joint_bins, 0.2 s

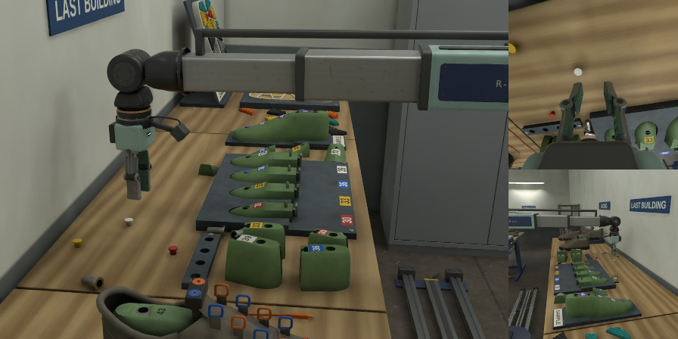R joints 5 88 182 182 -1 -89 4, 867 -73 69, -1 -1 -100, -16 -99 1, 34. Torso joints 682. Camera 547 1041 517, 8 -94 -34, -100 -9 2

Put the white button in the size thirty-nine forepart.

126 127 131 131 129 130 131 90 128
